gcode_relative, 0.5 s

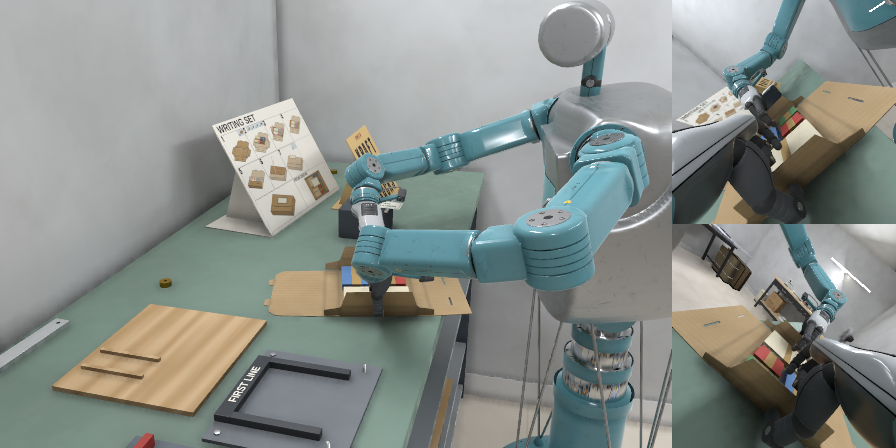R 496 109 21, -4 24 -97, -18 95 24, 37, tips 15 11 113, 15 82 114, 6 44 74. L 467 260 21, 5 -24 -97, -18 95 -24, 37, tips 15 -11 112, 15 -83 113, 6 -44 74. Base. Camera 336 1349 583, 18 -92 -35, -98 -19 -1

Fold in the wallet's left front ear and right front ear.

T1 G91 G1 X-11.7 Y-41.3 Z5.2 A-0.7 B-0.1 C-12.6 S47.3
T1 M100 (thumb) 2.3 -7.4 9.6
T1 M100 (index) 0.0 6.4 10.0
T2 G91 G1 X-26.0 Y33.8 Z5.5 A0.8 B0.2 C12.5 S47.1
T2 M100 (thumb) 2.1 7.3 10.4
T2 M100 (index) 0.0 -6.9 10.0
